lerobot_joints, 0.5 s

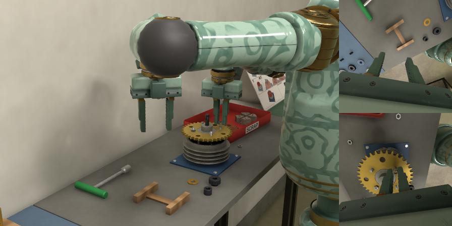R joints 59 16 -70 111 114 -140 -143, 359 -26 969, 0 0 -100, -98 -19 0, 12. L joints 105 71 -103 128 122 -103 44, 360 305 1052, 0 1 -100, -71 -70 0, 49. Torso joints 388. Base. Camera -196 1081 1402, 53 -79 -32, -83 -56 0
{"right_j1.pos": 59.1, "right_j2.pos": 15.7, "right_j3.pos": -69.8, "right_j4.pos": 111.2, "right_j5.pos": 113.8, "right_j6.pos": -139.9, "right_j7.pos": -143.0, "right_grip.pos": 11, "left_j1.pos": 105.0, "left_j2.pos": 71.1, "left_j3.pos": -103.4, "left_j4.pos": 128.1, "left_j5.pos": 122.4, "left_j6.pos": -103.1, "left_j7.pos": 43.7, "left_grip.pos": 45, "t1.pos": 388.3, "forward.pos": 0.0, "left.pos": 0.0, "turn_left.pos": 0.0}

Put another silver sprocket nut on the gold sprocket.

{"right_j1.pos": 56.9, "right_j2.pos": 15.6, "right_j3.pos": -69.4, "right_j4.pos": 110.6, "right_j5.pos": 111.1, "right_j6.pos": -139.5, "right_j7.pos": -144.7, "right_grip.pos": 8, "left_j1.pos": 105.0, "left_j2.pos": 71.1, "left_j3.pos": -103.4, "left_j4.pos": 128.1, "left_j5.pos": 122.4, "left_j6.pos": -103.1, "left_j7.pos": 43.7, "left_grip.pos": 45, "t1.pos": 388.3, "forward.pos": 0.0, "left.pos": 0.0, "turn_left.pos": 0.0}
